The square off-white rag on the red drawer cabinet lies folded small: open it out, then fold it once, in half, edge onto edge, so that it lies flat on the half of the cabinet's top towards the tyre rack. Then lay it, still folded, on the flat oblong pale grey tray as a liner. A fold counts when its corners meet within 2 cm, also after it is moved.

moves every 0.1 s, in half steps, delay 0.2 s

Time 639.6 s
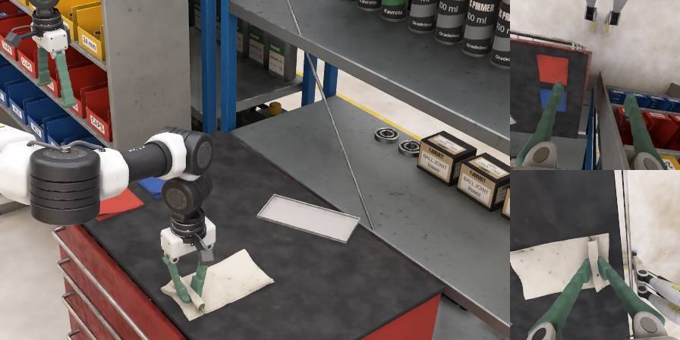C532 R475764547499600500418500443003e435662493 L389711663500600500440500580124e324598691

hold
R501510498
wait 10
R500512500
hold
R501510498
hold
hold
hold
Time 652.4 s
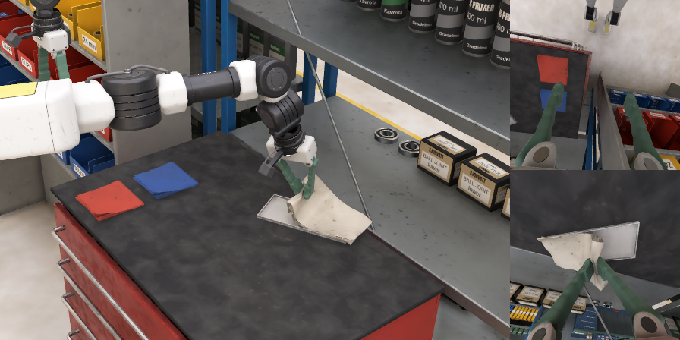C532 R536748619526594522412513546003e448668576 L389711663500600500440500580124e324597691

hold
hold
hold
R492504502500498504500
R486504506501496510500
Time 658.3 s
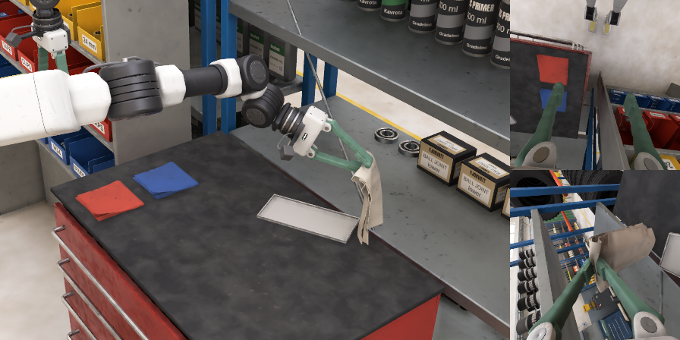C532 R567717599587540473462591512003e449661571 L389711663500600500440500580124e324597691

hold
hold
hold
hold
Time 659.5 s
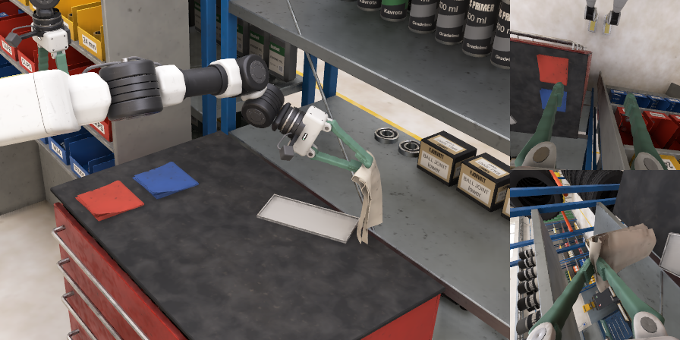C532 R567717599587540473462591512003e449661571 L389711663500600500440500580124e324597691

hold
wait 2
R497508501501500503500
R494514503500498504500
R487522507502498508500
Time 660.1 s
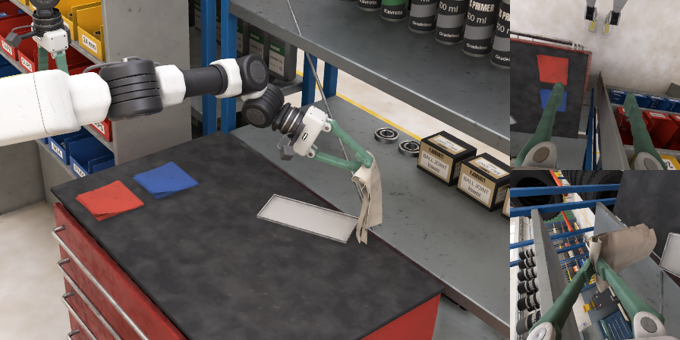C532 R567717599587541473461591513003e449661571 L389711663500600500440500580124e324597691

R480526512504500514500
R467526519507502520500
R455526525512502525500
R449528527514504528500
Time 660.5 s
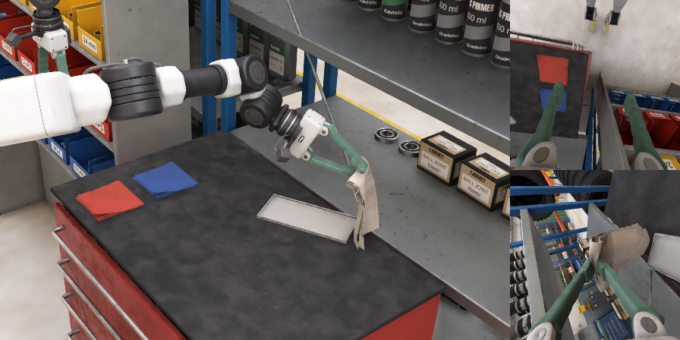C532 R563723601583550474452587515003e449661571 L389711663500600500440500580124e324597691

R447534526518506530500
R450540525521508532500
R455544521522506530500
R458546518523504528500
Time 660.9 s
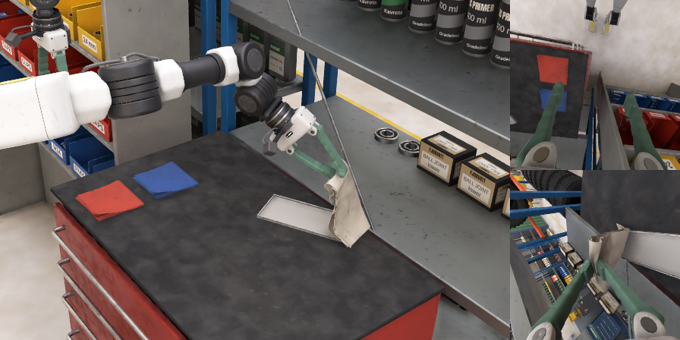C532 R552729607569569479437572528003e448660572 L389711663500600500440500580124e324597691

R463542514525504529500
R466538513526502528500
R468536512526500528500
R471536512526498528500
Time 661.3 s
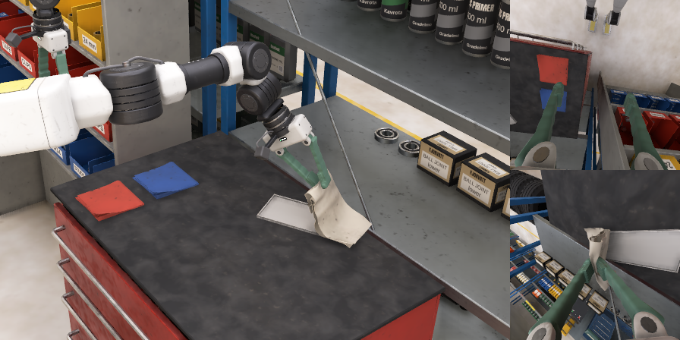C532 R544738611553584492425552541003e449662569 L389711663500600500440500580124e324597691

R473534513528496529500
R475532509526494528500
R477530508525494525500
R483530507522492523500
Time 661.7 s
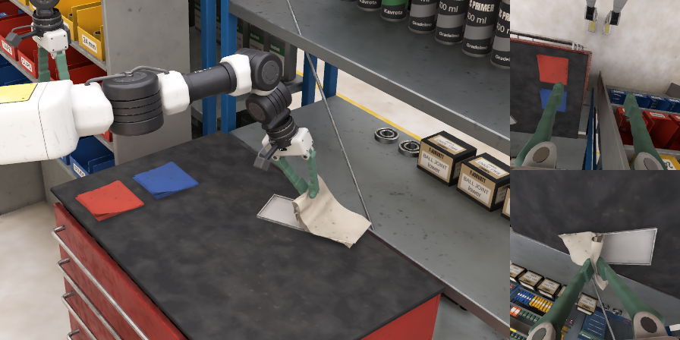C532 R538746613535593510416527547003e450666566 L389711663500600500440500580124e324597691

R491528504517494518500e489520542
R499528502513496509500e490524540
R508528498509498505500e493526530
R508526498e494522520
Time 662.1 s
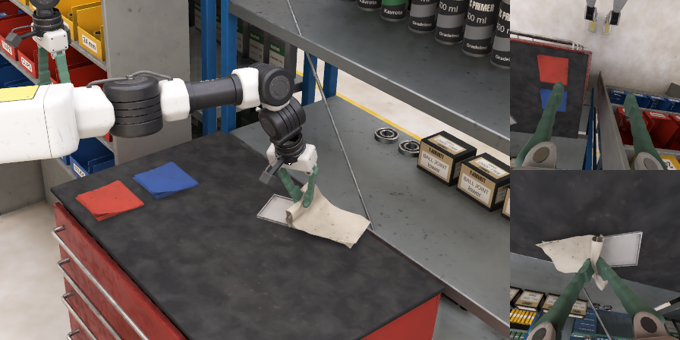C532 R536752614522595524411510545003e449670573 L389711663500600500440500580124e324597691

R505528498500498500500e498520508
R506520501501500498500e499514502
R503516499e499510502
R502506501
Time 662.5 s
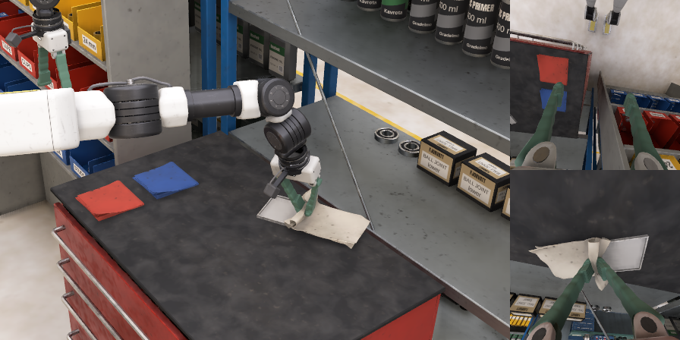C532 R537757614521594526411508545003e448675576 L389711663500600500440500580124e324597691

hold
hold
hold
hold
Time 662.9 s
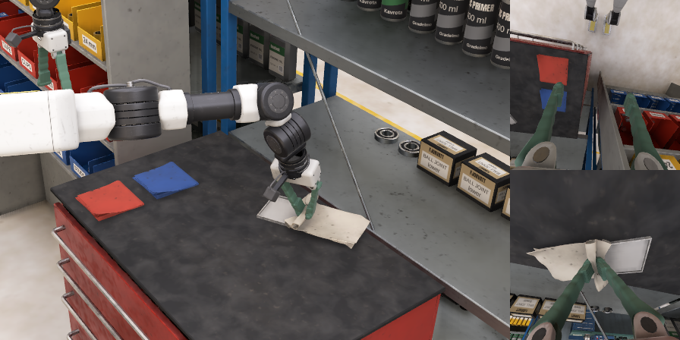C532 R537758614522594526411508545003e448675576 L389711663500600500440500580124e324597691

R500494500
R500486500e505486487
R497478501501500503500e507478483
R495472502e503480495
R490472506502496508500e496486512
R486472509503496511500e495488518
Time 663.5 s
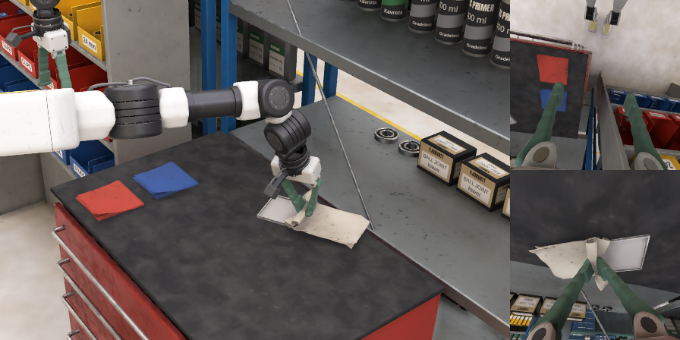C532 R537755614521594526411507545003e449672574 L389711663500600500440500580124e324597691

R486478506501496510500
R489486503501498507500
R495492502
hold
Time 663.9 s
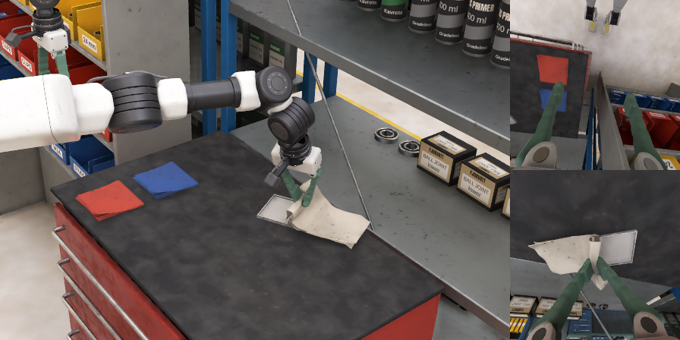C532 R534750615515595528410501543003e448670576 L389711663500600500440500580124e324597691

hold
hold
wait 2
R499500497509496505500
R498500495515494510500
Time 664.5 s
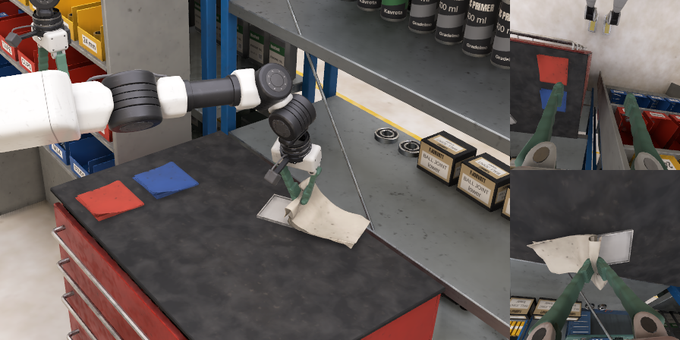C532 R534749615513595528410500543003e448669577 L389711663500600500440500580124e324597691

R500502491520492513500
R500500491522490514500
R499500490522490514500
R498502492520492513500
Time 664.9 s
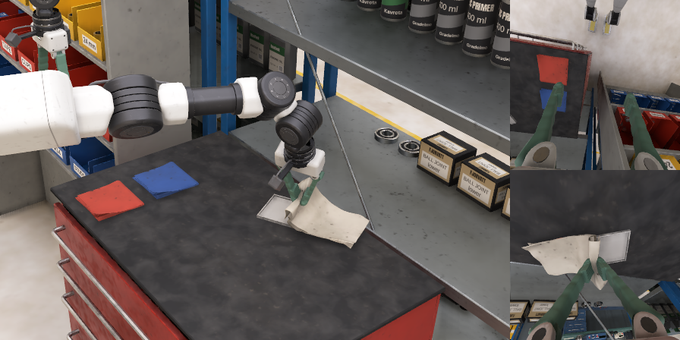C532 R534749614505592538408489538003e449673572 L389711663500600500440500580124e324597691

R498506492515494510500
R498512495
R504514497
R505512498501502498500
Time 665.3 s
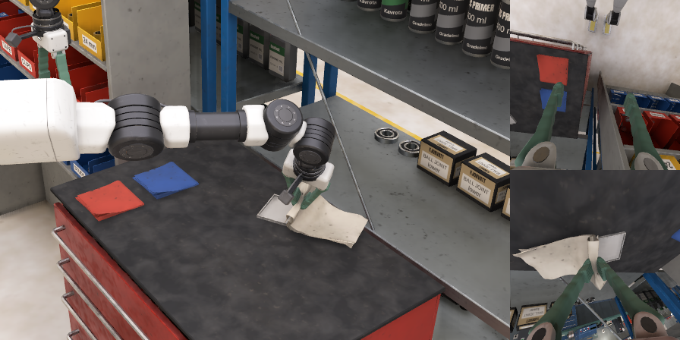C532 R533750612495587549408477531003e450681567 L389711663500600500440500580124e324597691

R511512497494504494500
R520508497486506488500
R523508499481510485500e496476525
R521510500479510484500e498466521
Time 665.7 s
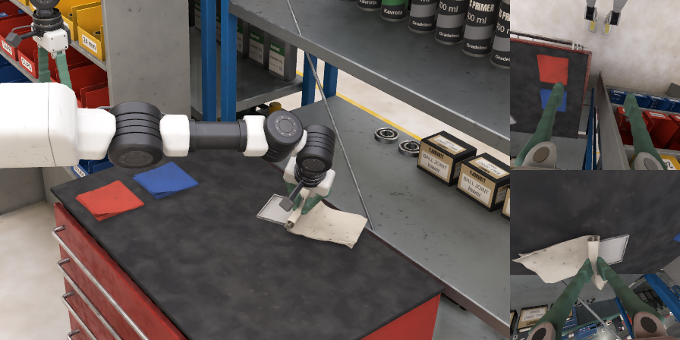C532 R534753612498589546408480533003e449682569 L389711663500600500440500580124e324597691

R514514499479510484500
R509520500481508485500
R504516505484506487500
R501512503489504492500
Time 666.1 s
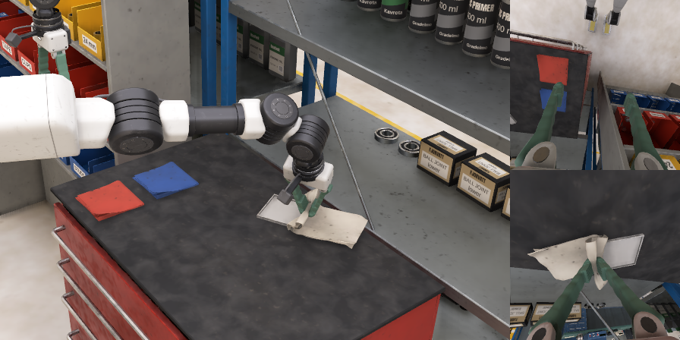C532 R538756611511594533409496542003e449676573 L389711663500600500440500580124e324597691

hold
hold
hold
hold
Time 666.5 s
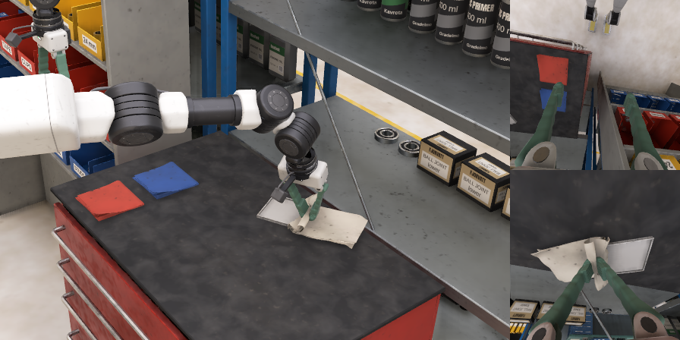C532 R539758612517595527410503544003e448675575 L389711663500600500440500580124e324597691

R503500499498500499500
R504502497496502495500
R508504498493504492500
R510504494491504491500
R507504495493504492500
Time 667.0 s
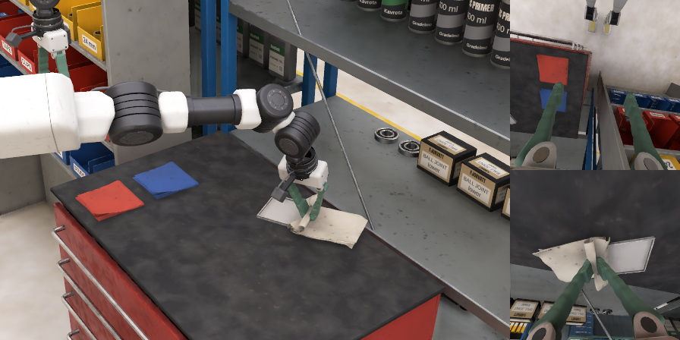C532 R539758612519595525411506544003e448675575 L389711663500600500440500580124e324597691

R506502497497502494500
R504500497497502496500
hold
hold
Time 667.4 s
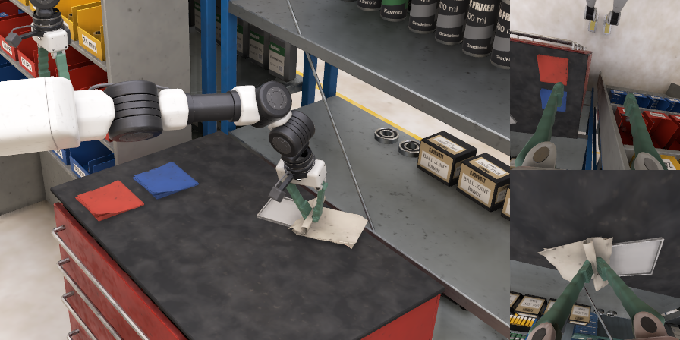C532 R541758611524595520412513546003e448674575 L389711663500600500440500580124e324597691

R502500501
hold
hold
hold
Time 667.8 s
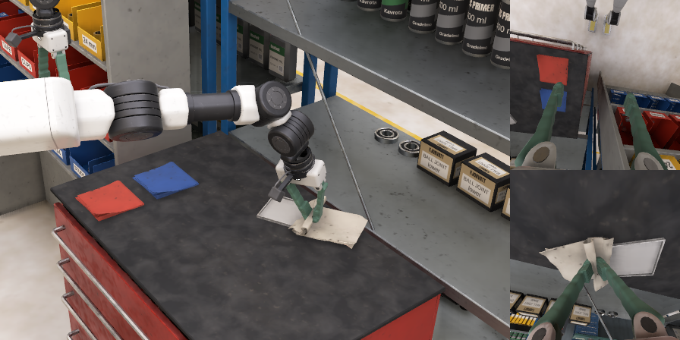C532 R541758611525595520412513546003e448674575 L389711663500600500440500580124e324597691

R497502501
R494502503501498503500
R490502506503498504500
R486504509503498506500
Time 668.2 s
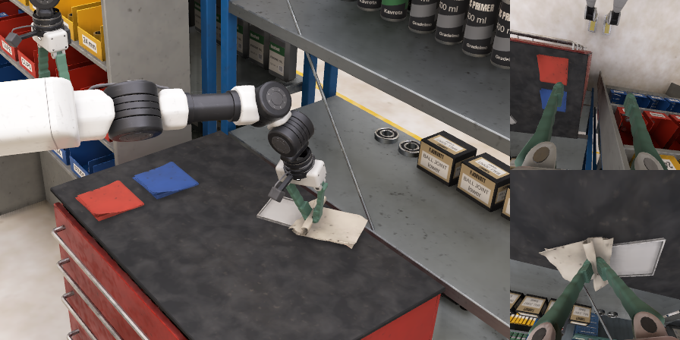C532 R541759611524595520412512546003e448674575 L389711663500600500440500580124e324597691

R485504510503498506500
R485504510502498505500
R487502507503498504500
R490502506
